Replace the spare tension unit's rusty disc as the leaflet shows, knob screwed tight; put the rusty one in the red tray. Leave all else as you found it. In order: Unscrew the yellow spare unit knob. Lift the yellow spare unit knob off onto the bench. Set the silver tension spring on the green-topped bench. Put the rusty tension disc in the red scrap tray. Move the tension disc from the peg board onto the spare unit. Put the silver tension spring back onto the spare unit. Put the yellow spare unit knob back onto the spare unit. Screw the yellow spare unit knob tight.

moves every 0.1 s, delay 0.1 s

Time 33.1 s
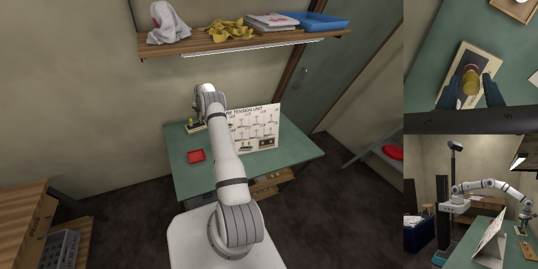C548 R499685453500600500575500434035e512589368 E482548

R500499500500556500500
R500500500500556500500
R500500500500556499500
R500500500500556499500
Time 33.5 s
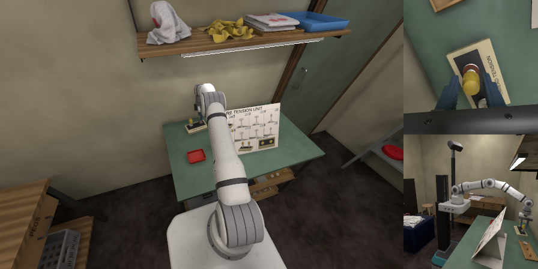C548 R499685453500600500502500400035e512589368 E482548

R500500500501556500500
R500499499501552500500
R500499499500533500500
R500500500500512500500
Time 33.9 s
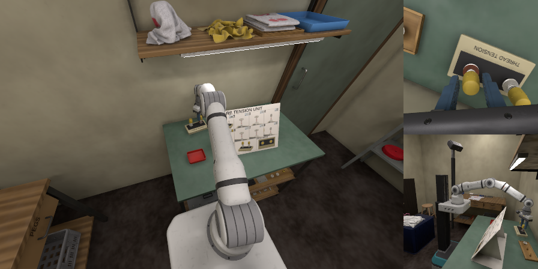C548 R499684453500600500431500427035e512589368 E482548

hold
R500499500500500500465
hold
hold
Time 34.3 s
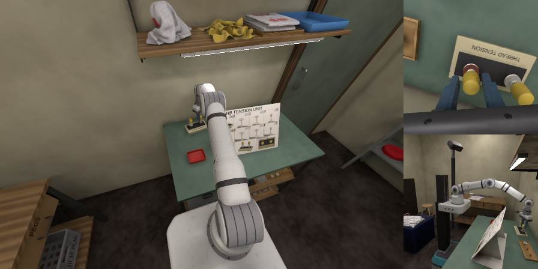C548 R499684453500600500428500431028e512590368 E482548

hold
hold
hold
R500500500500477500500
R500500500500453500500
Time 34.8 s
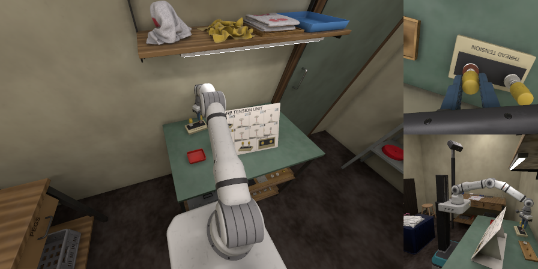C548 R499684453500600500431500428024e512590368 E482548

R500500500500444500500
R501500500500444500500
R501500500500444500500
R501500500500444500500
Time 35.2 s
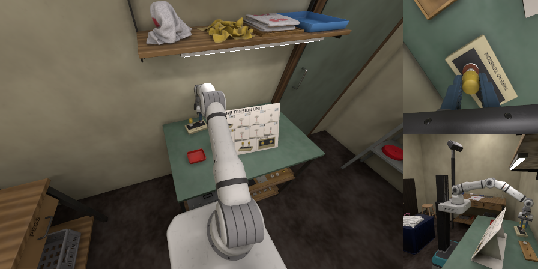C548 R499684453500600500506500400024e512589368 E482548

R501500500500444500500
R501500501500444500500
R500500501499444500500
R500500501500444500500
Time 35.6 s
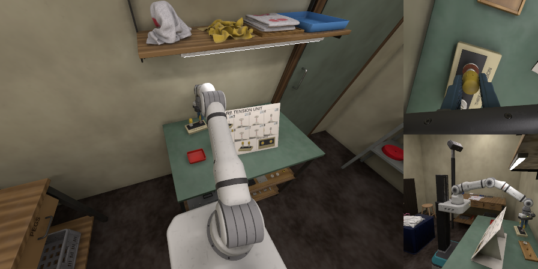C548 R499684453500600500578500437024e512589368 E482548

R500500501500444500500
R500500501500444500500
R500500501500444500500
R500500501500444500500
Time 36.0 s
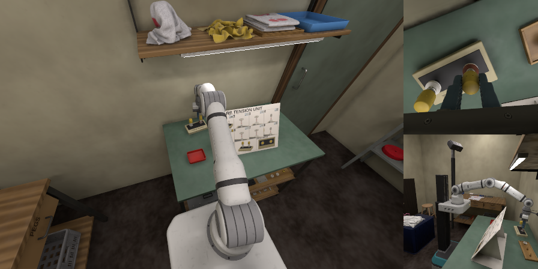C548 R499684453500600500599500516024e512589368 E482548

R500500501500444500500
R499500501500443500500
R499500501500443500500
R499500501500444500500
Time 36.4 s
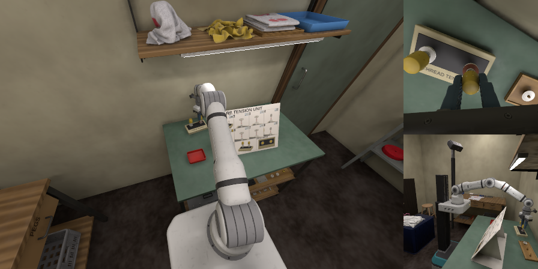C548 R500684453500600500554500584024e512589368 E482548

R499500501500444500500
R499500500500444500500
R499500500500444500500
R499500500499444500500
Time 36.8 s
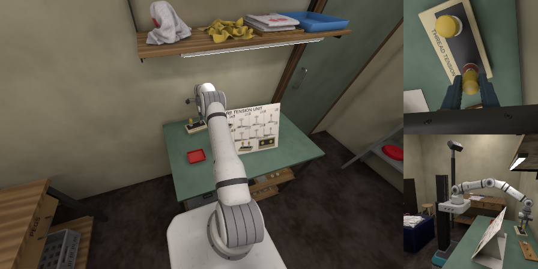C548 R500684453500600500474500597024e512589368 E482548

R499500500499444500500
R499500500499444500500
R499500500500443500500
R499500500500451500510
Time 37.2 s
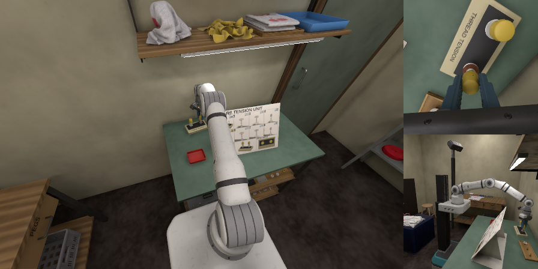C548 R499684453500600500411500545024e512589368 E482548

R499500500500490500500
R500500499500532500500
R501500499500553500500
R501500500500556500500
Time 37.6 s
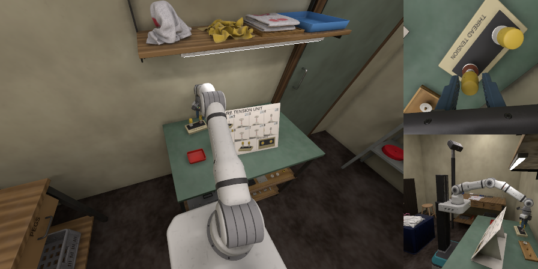C548 R499684453500600500413500548034e512589368 E482548

R500500500500556500500
R500500500500556500500
R500499500500556500500
R500499500500556500500
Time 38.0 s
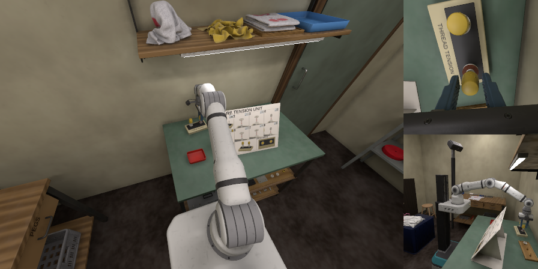C548 R499684453500600500477500597034e512589368 E482548

R500500500500556500500
R500500499500557500500
R500500499500557500500
R500499500500556499500
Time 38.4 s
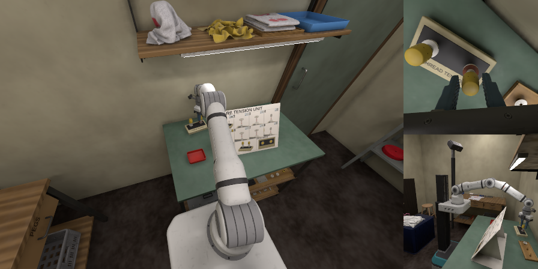C548 R499684453500600500558500582034e512589368 E482548

R500499500500556499500
R500500500501556500500
R500500500501556500500
R500499500500556500500
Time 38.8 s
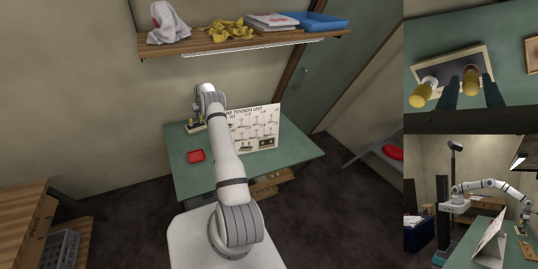C548 R499684453500600500599500512034e512589368 E482548

R500500500500556500500
R500500500500556500500
R500500499500556500500
R500500499501556500500
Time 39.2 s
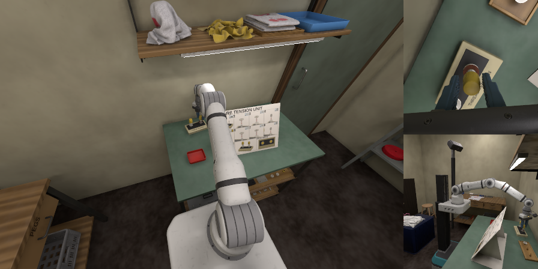C548 R499684453500600500575500434034e512589368 E482548

R500500500501556500500
R500499500500556500500
R500499500500556500500
R501500500500556500500
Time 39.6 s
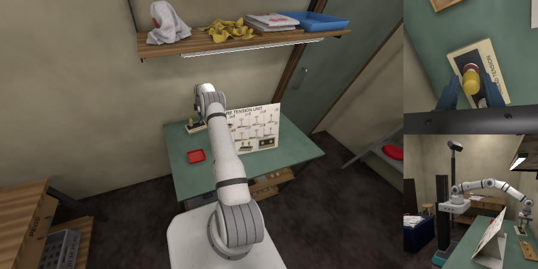C548 R499684453500600500502500400034e512589368 E482548

R500500500501556500500
R500500500501552500500
R500499499500533500500
hold
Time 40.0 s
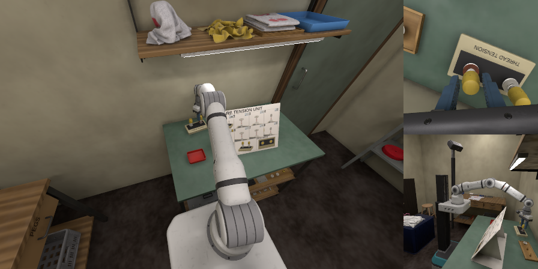C548 R499684453500600500431500427034e512589368 E482548

R500500500500502500500
R500500500500500500466
hold
hold
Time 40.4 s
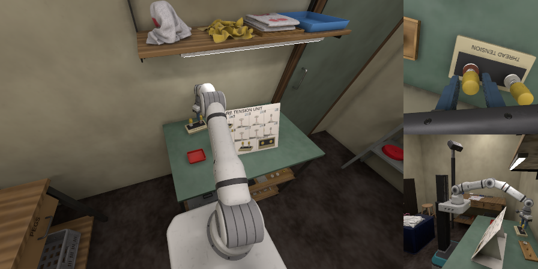C548 R499684453500600500428500430029e512589368 E482548

hold
hold
hold
R500499500500477500500
R500499500500453500500
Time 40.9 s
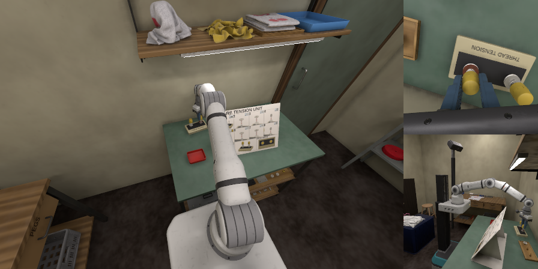C548 R499684453500600500428500430024e512589368 E482548

R500499500500444500500
R500499500500444500500
R500499500500444500500
R500499500500444500500
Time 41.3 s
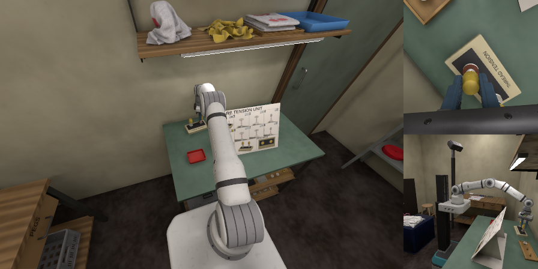C548 R499684453500600500495500400024e512589368 E482548

R500499500500444500500
R500499500500444500500
R500499501499444500500
R500499501499444500500
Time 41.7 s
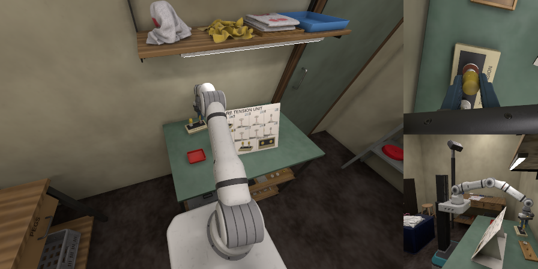C548 R499684453500600500571500430024e512589368 E482548

R500499501500444500500
R500499501500444500500
R500499501500444500500
R500499501500444500500
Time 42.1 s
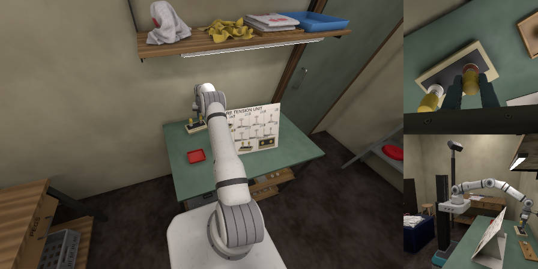C548 R499684453500600500600500505024e512589368 E482548

R500499501500444500500
R499499501500443501500
R499499501500443501500
R499499501500444501500
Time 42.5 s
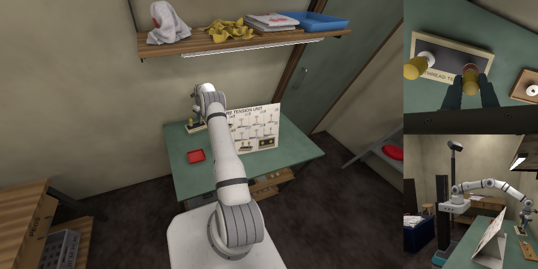C548 R499684453500600500563500578024e512589368 E482548

R499499500500444500500
R499499500500444500500
R499499500500444500500
R499500500500444500500
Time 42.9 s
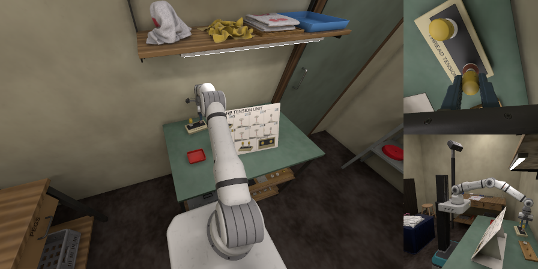C548 R499684453500600500484500599024e512589368 E482548

R499499500499444500500
R499499500499444500500
R499499500500444500500
R499499500500451500510
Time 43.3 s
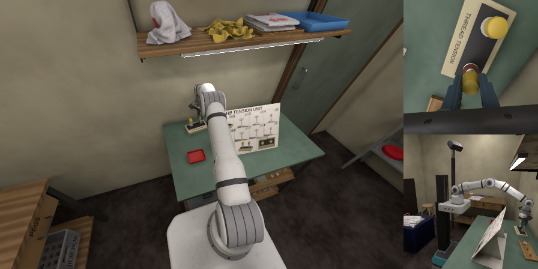C548 R499684453500600500416500555024e512589368 E482548

R500499500500490500500
R500500500500532500500
R500500499500552500500
R500500499500556500500
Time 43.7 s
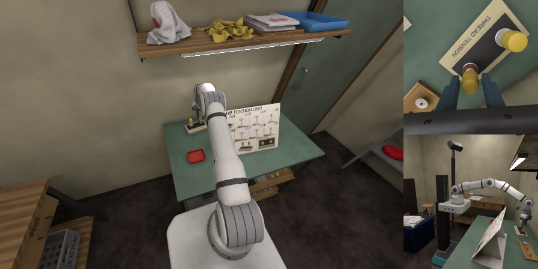C548 R499684453500600500408500539034e512589368 E482548

R500500500500557500500
R500500500500556500500
R500500500500556500500
R500500499500556500500
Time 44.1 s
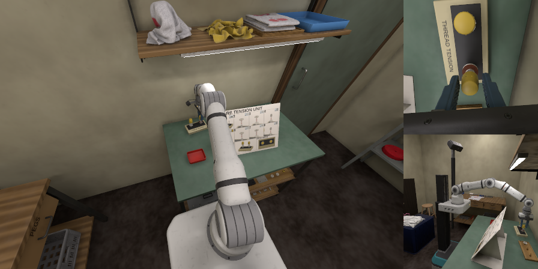C548 R499684453500600500468500595034e512589368 E482548

R500500499500556500500
R500499500500556500500
R500499500500556500500
R500500500500556500500
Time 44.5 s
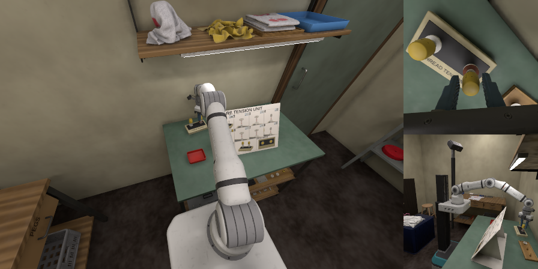C548 R499684453500600500548500587034e512589368 E482548

R500500500500556500500
R500500500500556500500
R501499500500556499500
R501499499500556499500
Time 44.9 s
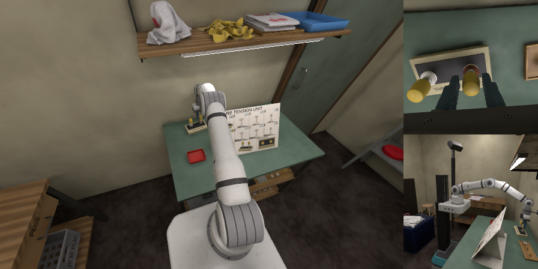C548 R499684453500600500597500523034e512589368 E482548

R500500499501556500500
R500500500501556500500
R500499500500557500500
R500500500500557500500
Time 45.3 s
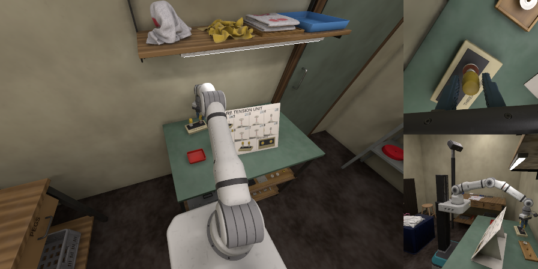C548 R499684453500600500582500443034e512589368 E482548

R500500500500556500500
R500500500501556500500
R500500500501556500500
R500499499500556500500
